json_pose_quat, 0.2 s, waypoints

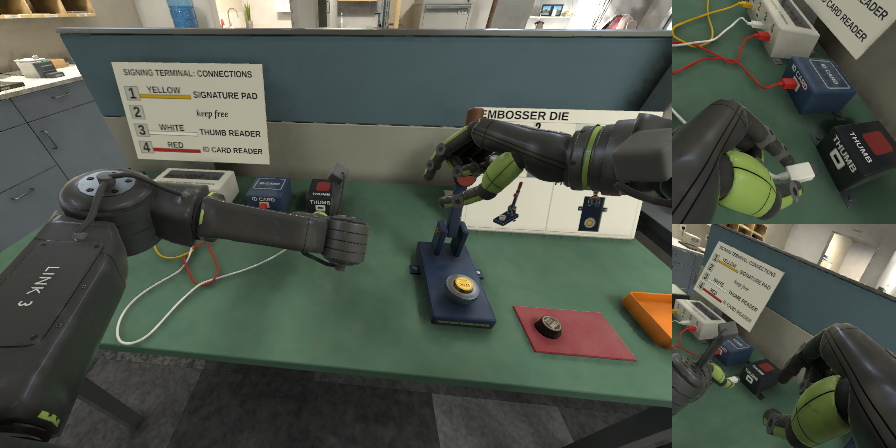R 430 -105 264, 25 52 -82, 75 43 50, 15, tips 14 25 124, 15 68 125, 7 43 74, -10 41 66, -21 39 60. L 574 93 77, 81 -16 -56, -12 -99 11, 6, tips 14 -30 125, 16 -57 126, 6 -45 63, -10 -43 56, -22 -42 51. Base. Head 5 39. Camera 107 7 451, 77 7 -63, 9 -100 0
{"right": {"position": [0.430, -0.105, 0.264], "rotation": [0.009, -0.440, -0.846, -0.301], "gripper": 0.015, "thumb": [0.014, 0.025, 0.124], "index": [0.015, 0.068, 0.125], "middle": [0.007, 0.043, 0.074], "ring": [-0.010, 0.041, 0.066], "little": [-0.021, 0.039, 0.060]}, "left": {"position": [0.574, 0.093, 0.077], "rotation": [0.078, 0.883, -0.026, 0.461], "gripper": 0.006, "thumb": [0.014, -0.030, 0.125], "index": [0.016, -0.057, 0.126], "middle": [0.006, -0.045, 0.063], "ring": [-0.010, -0.043, 0.056], "little": [-0.022, -0.042, 0.051]}, "base": [0.000, 0.000, 0.000], "head": [0.094, 0.681]}

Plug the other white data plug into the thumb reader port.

{"right": {"position": [0.430, -0.105, 0.265], "thumb": [0.014, 0.026, 0.124], "middle": [0.006, 0.043, 0.073], "ring": [-0.010, 0.041, 0.065]}, "left": {"position": [0.581, 0.097, 0.074], "rotation": [0.013, 0.879, 0.001, 0.476], "gripper": 0.000, "thumb": [0.016, -0.046, 0.120], "index": [0.018, -0.042, 0.121], "ring": [-0.011, -0.042, 0.056], "little": [-0.021, -0.041, 0.052]}, "head": [0.092, 0.681]}
